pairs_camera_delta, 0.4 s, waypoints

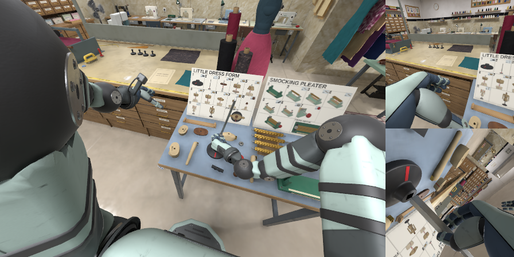R 129 41 619, 24 -55 80, -97 -15 19, 8, tips 12 27 104, 18 49 105, 4 47 104, -8 36 47. L -138 -110 486, 62 20 76, 49 66 -57, 81, tips 13 10 103, 18 -89 104, 3 -89 105, -11 -90 102. Base. Head 15 49. Camera 614, 0 -66 -75

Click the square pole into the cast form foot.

R: position x=-3 y=-1 z=+2 grip=-8 thumb thumb_x=+2 thumb_y=+27 thumb_z=-12 index index_x=-1 index_y=-12 index_z=-5 middle middle_x=+0 middle_y=-14 middle_z=-8 ring ring_x=+0 ring_y=-1 ring_z=+1 | L: position x=+0 y=+0 z=+0 rotation rx=-0.1 ry=+0.0 rz=+0.0 | base forward=+0 left=+0 turn_left=+0.0
